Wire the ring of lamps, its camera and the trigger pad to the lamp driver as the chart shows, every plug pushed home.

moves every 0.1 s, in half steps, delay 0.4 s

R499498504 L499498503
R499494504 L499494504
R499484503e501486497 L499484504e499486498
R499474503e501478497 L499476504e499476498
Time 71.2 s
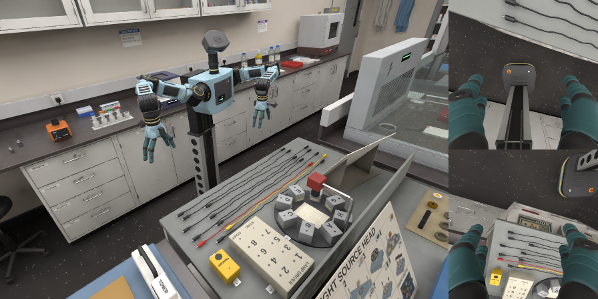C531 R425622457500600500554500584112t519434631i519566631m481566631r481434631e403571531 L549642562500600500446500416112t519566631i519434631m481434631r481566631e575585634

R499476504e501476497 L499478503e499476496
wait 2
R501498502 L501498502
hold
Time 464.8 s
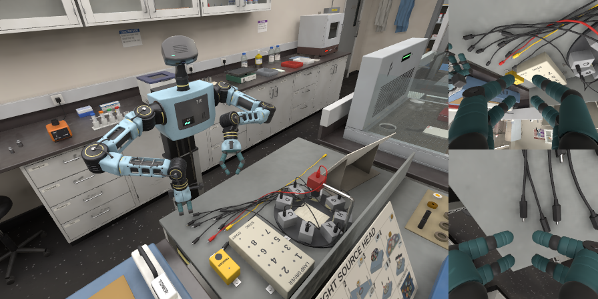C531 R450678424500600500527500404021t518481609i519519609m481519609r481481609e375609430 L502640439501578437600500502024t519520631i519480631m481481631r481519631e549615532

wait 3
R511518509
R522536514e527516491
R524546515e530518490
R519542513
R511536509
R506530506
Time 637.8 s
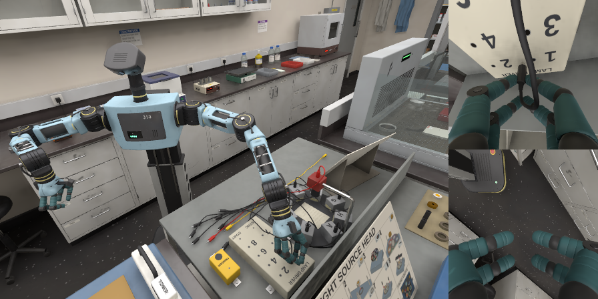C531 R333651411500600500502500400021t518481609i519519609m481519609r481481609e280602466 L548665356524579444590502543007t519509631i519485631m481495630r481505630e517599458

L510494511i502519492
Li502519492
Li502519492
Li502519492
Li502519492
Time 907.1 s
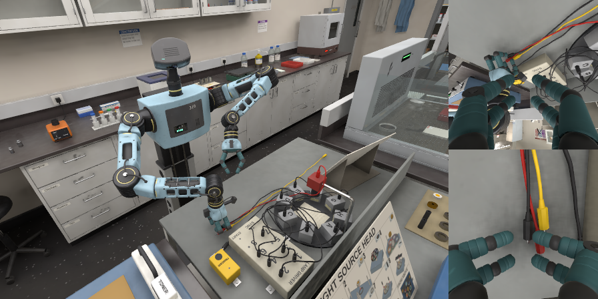C531 R484688408500600500549500413022t519481609i519519609m481519609r481481609e408623409 L502641441500578437600500500024t519520631i519480631m481480631r481520631e548569530

R492504513
R495508510
R496510508e504496499
R499508503e504496499
hold
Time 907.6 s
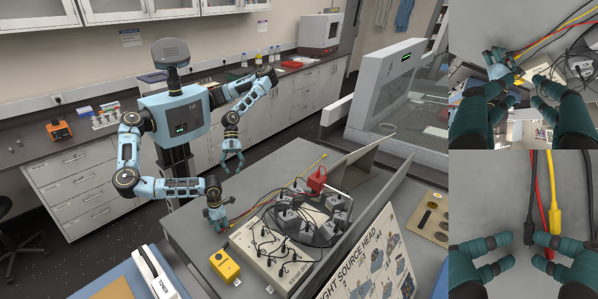C531 R483690411501600500549499413022t519481609i519519609m481519609r481481609e407624409 L502641441500578437600500500024t519520631i519480631m481480631r481520631e548569530

hold
Rm500501501r500499501
hold
Rt500504501i500496501m500496501r500504501
hold
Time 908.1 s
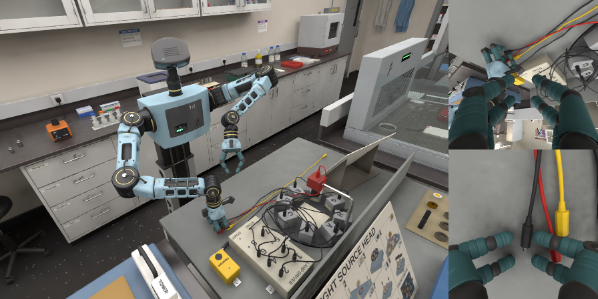C531 R482692412501600500549499413021t519481609i519519609m481519609r481481608e407624409 L502640441500578437600500500024t519520631i519480631m481480631r481520631e548569530

Rt500505500i500495500m500495500
Rt500505500i500495500m500495500r500504500
Rt500505500i500495500m500495500r500504500
Rt500499501i500501501m500496501r500504501
Ri500501500m500496500r500504500
Rt500498500m500495500r500505500
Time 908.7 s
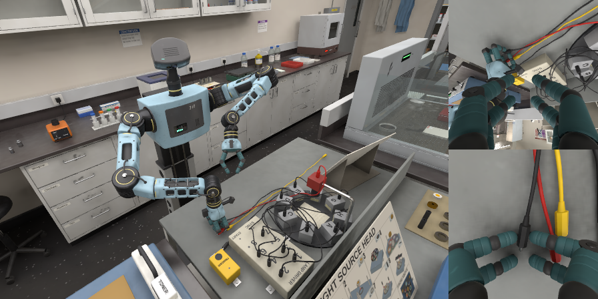C531 R483692412501600500549499413011t519487609i519514609m481513608r481486608e407624409 L502641441500578437600500500024t519520631i519480631m481480631r481520631e548569530

Rm500495500
Rr500504501
Rm500501500r500500501
Rt500503498i500495497m500497497r500504497
Rt500506496i500490494m500492493r500508493
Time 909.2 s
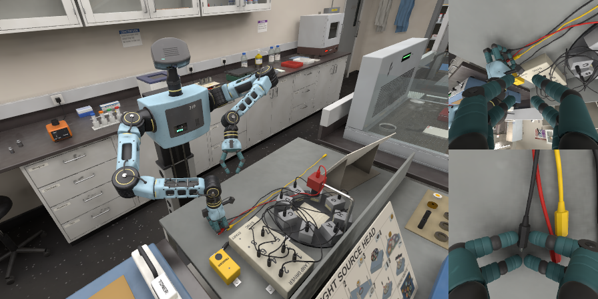C531 R483692412501600500549499413011t519487608i519514608m481507608r481492608e407624409 L502641441500578437600500500024t519520631i519480631m481480631r481520631e548569530

Rt500508495i500488492m500489491r500510491
Ri500490493
Ri500490494m500490493r500509493
hold
R499500503
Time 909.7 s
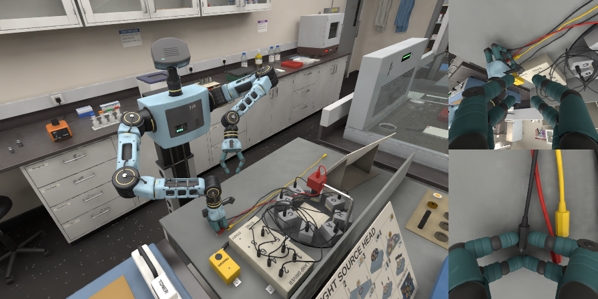C531 R483692412501600500549500413008t519488607i519512607m481505607r481494607e407624409 L502641441500578437600500500024t519520631i519480631m481480631r481520631e548569530

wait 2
R499490503
R499480503
R499470503499500498500
R501468502502502493500
R501464504503504484500
R504464505507506477500
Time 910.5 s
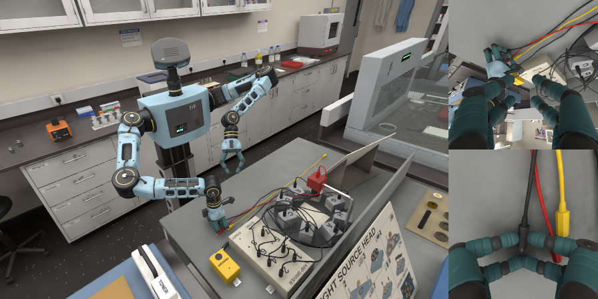C531 R482691412501600500549500413007t519488607i519512607m481504607r481494607e407624409 L502641441500578437600500500024t519520631i519480631m481480631r481520631e548569530

R507462508508508468500
R507462508509510463500
R508464510510510461500
R510466509510510461500
R512470511511510458500
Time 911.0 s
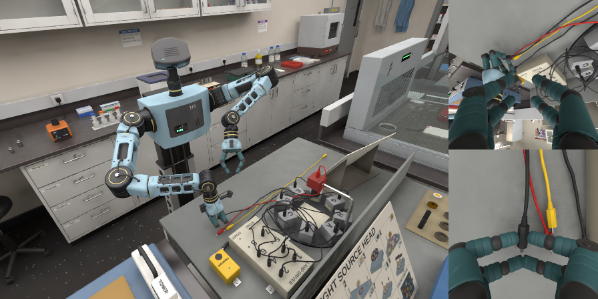C531 R483684413511599502546497411007t519488607i519512608m481504607r481494607e402622408 L502641441500578437600500500024t519520631i519480631m481480631r481520631e548569530

R515470512511510458500
R513472513511510458500
R513472513511510458500
R515472512511512458500
R515472512509512459500
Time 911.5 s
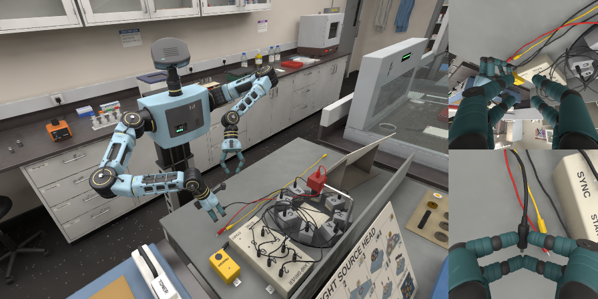C531 R487676415541591508537491408007t519488607i519512608m481504607r481494607e389622408 L502641441500578437600500500024t519520631i519480631m481480631r481520631e548569530

R515472512509510459500
R515474514509510459500
R520478516511510456500
R523482518511510456500e482514515
R523486519509510459500
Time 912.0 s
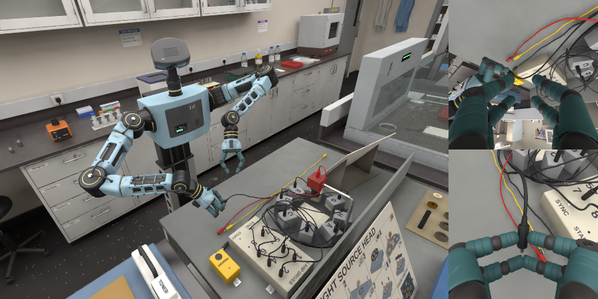C531 R491669417568572510525489404007t519488607i519512608m481504607r481494607e378623411 L502641441500578437600500500024t519520631i519480631m481480631r481520631e548569530

R526488521509510459500
R527490525509510459500
R527492525511510458500
R527492525511512458500
R529492522509512457500
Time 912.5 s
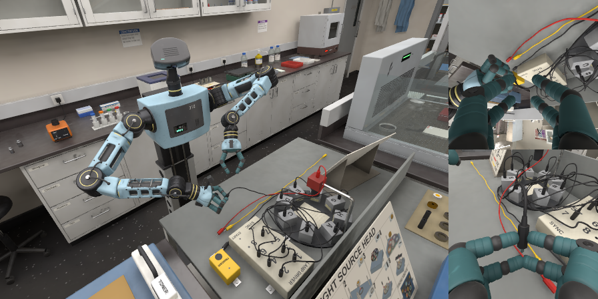C531 R497664421590543508513491401007t519488607i519512608m481504607r481494607e372628416 L502641441500578437600500500024t519520631i519480631m481480631r481520631e548569530

R531492523509512459500
R531494523508510461500
R521496518506508473500
R510498509
hold
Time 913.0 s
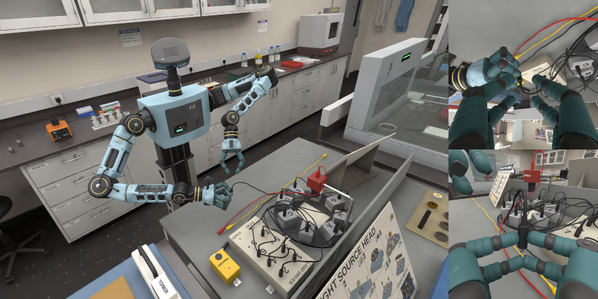C531 R503661425599515503504496400007t519488607i519512608m481504607r481494607e373640424 L502640441500578437600500500024t519520631i519480631m481480631r481520631e548569530

Rt500506497i500490492
hold
hold
hold
hold
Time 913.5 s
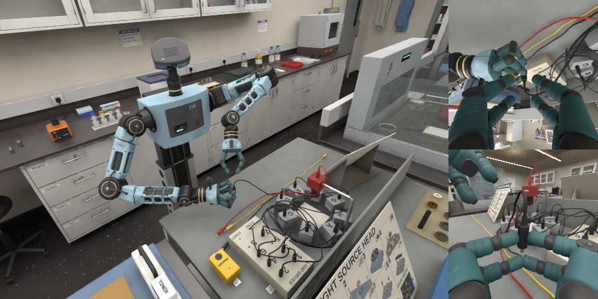C531 R507660428600500500500500400007t519488607i519512608m481504607r481494607e376649433 L502641441500578437600500500024t519520631i519480631m481480631r481520631e548569529

hold
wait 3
L501508485503500503500
L503518465506500506500
L503524453510500509500e488506458
L502524451508502510500e486508458
